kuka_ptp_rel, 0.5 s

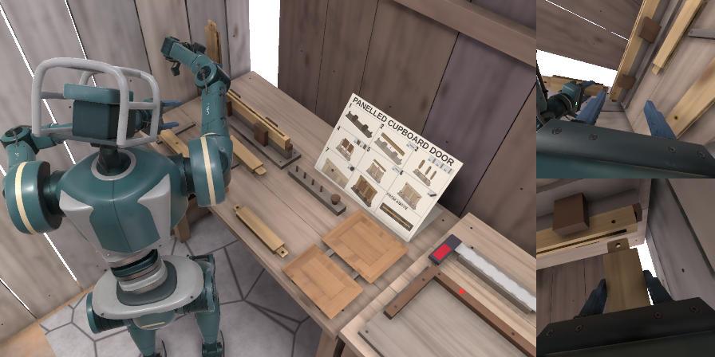R joints 103 11 -124 43 -110 81 -83, 706 -306 206, 37 -69 -62, 88 47 1, 60. L joints 76 20 -84 113 -150 45 -30, 454 -143 191, 50 -77 -40, -32 27 -91, 67. Torso joints 344. Base. Camera -730 -200 1170, 64 -14 -75, -21 -98 1

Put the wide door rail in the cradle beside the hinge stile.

R: PTP_REL {A1 -0.47, A2 0.19, A3 -0.47, A4 0.97, A5 -0.82, A6 -0.66, A7 1.11}
R: GRIP(48.9)
